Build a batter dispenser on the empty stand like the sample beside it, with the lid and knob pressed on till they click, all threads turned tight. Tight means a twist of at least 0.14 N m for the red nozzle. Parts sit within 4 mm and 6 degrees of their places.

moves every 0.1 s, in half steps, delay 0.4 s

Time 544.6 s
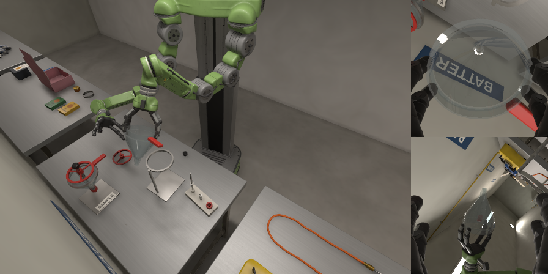C547 R375697439551500414565565539126t519426647i518574647m482574647r482426647e411688530 L434660401476586454597523491106t519562648i518440647m482440647r482561647e491658468

L580564462523436507500i502578477m502578477r502421476
L580564462523438507500i502578477m502578477r502421476
L582562462521440508500i502578477m502578477r502421476
L582560462521440508500i502578477m502578477r502421476
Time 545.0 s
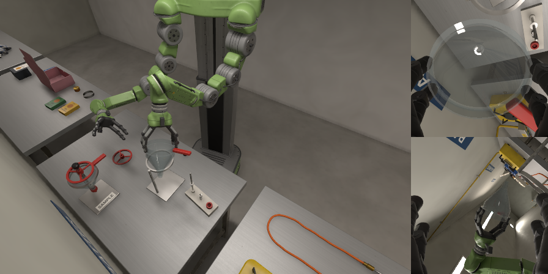C547 R375697439552500414565565539126t519426647i518574647m482574647r482426647e411688530 L450675394491592462588525541106t519561648i518440647m482440647r482561647e497663464

L582560462521442506500i502578477m502578477r502421476
L582560462521442506500i502578477m502578477r502421476
L582564462519444506500i502578477m502578477r502421476
L580562464517446508500i502578477m502578477r502421476
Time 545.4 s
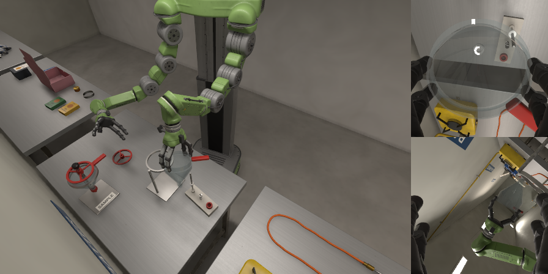C547 R375697439552500414565565539126t519426647i518574647m482574647r482426647e411688530 L467689386500597476559519578106t519561648i518440647m482440647r482561647e503665458

L571560469515454506500i502578477m502578477r502421476
L558556477513464505500i502578477m502578477r502421476
L539548485508476503500i502578477m502578477r502421476
L523540493504486502500i502578477m502578477r502421476
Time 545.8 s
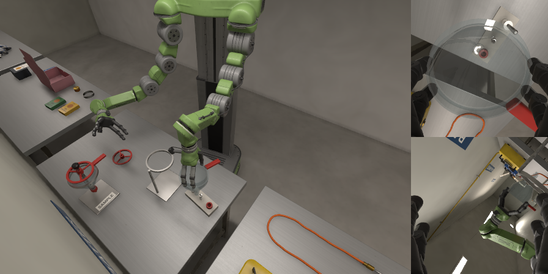C547 R375697439551500414565565539126t519426647i518574647m482574647r482426647e411688530 L483703377503600492521507597106t519561648i518440647m482440647r482561647e511666450

L510522499i502578477m502578477r502421476
Li502578477m503578477r502421476
Li503578477m503578477r503421476
Li503578477m503578477r503421476
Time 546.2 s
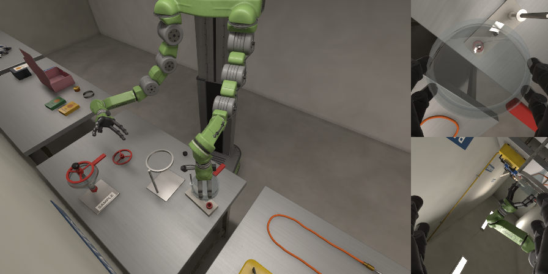C547 R376697438552500414565565539126t519426647i518574647m482574647r482426647e411688530 L493714373500600501498499600106t519561648i518440647m482440647r482561647e517665445

Li503578477m503578477r503421476
Li503578477m503578477r503421476
R500498502 Li503578477m503578477r503421476
R498498502 L500496504i503578477m503578477r503421476
